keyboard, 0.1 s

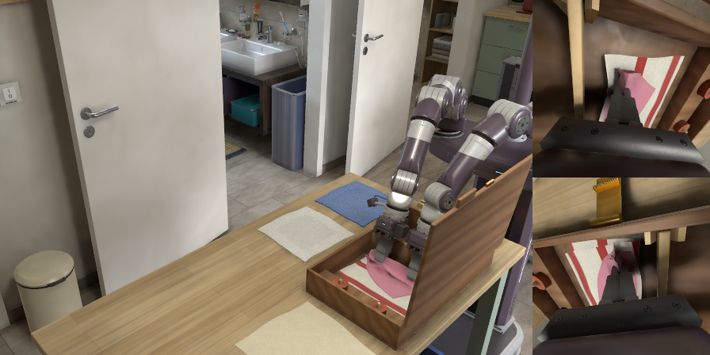R 326 915 1224, -23 95 -22, 69 31 65, 4. L 399 912 1145, -24 94 -22, -69 -33 -65, 3. Base. Camera 953, 0 47 88, 100 0 0

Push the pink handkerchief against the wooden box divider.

R> a1 f1 s1 x2 L> a1 f1 s1 z2
